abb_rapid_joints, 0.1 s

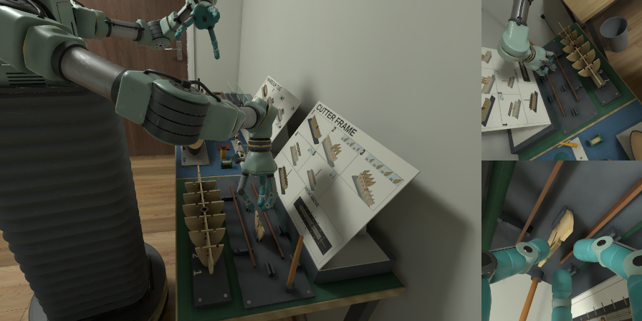R joints 71 45 -89 82 100 -110 84, 523 -392 904, -6 -34 -94, 99 -15 -1, 24, tips 0 -20 146, 17 10 146, -17 10 146. L joints 75 31 -45 92 -91 101 -164, 478 29 1272, -23 -83 -50, -96 28 -3, 142, tips 0 82 147, 71 -41 147, -71 -41 147. Torso joints 474. Base. Camera 249 -878 1367, 34 79 -51, 93 -36 7
T_ROB_R: MoveAbsJ [70.6,45.2,-89.4,81.9,100.1,-109.6,83.6], vmax, fine, tool0;
T_ROB_R: g_MoveTo 24.0;
T_ROB_R: Set_thumb [0.0,-20.2,146.3];
T_ROB_R: Set_index [17.2,10.2,146.0];
T_ROB_R: Set_middle [-17.2,9.8,146.4];
T_ROB_L: MoveAbsJ [74.9,30.7,-45.2,91.9,-91.1,101.1,-164.5], vmax, fine, tool0;
T_ROB_L: g_MoveTo 142.1;
T_ROB_L: Set_thumb [0.0,82.0,146.6];
T_ROB_L: Set_index [71.1,-41.0,146.5];
T_ROB_L: Set_middle [-71.1,-41.0,146.5];
Set_torso [474.2];
Set_base [0.0,0.0,0.0];

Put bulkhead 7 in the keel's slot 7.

T_ROB_R: MoveAbsJ [70.3,45.2,-89.3,81.6,99.6,-109.1,83.8], vmax, fine, tool0;
T_ROB_R: g_MoveTo 24.2;
T_ROB_R: Set_thumb [0.0,-20.3,146.3];
T_ROB_R: Set_index [17.3,10.2,146.0];
T_ROB_R: Set_middle [-17.3,9.8,146.3];
T_ROB_L: MoveAbsJ [74.9,30.8,-45.1,92.0,-91.1,101.0,-164.4], vmax, fine, tool0;
